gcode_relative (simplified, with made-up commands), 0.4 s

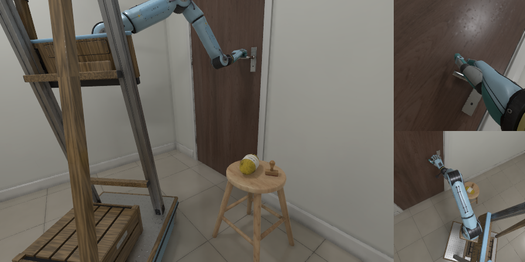R 757 -682 995, 70 -52 -50, 40 -30 87, 0, tips 64 96 79, 23 78 104, 5 82 110, -13 76 105, -31 67 90. Camera -654 -622 960, 94 18 -30, 17 -98 -5

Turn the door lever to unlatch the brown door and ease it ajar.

G91 G1 X-1.5 Y-1.4 Z-14.9 A-1.9 B2.1 C0.0 S0.0
M100 (index) -0.8 -12.2 -11.4
M100 (middle) 0.0 -14.3 -13.3
M100 (ring) 0.0 -13.8 -12.5
M100 (little) -0.2 3.1 1.4
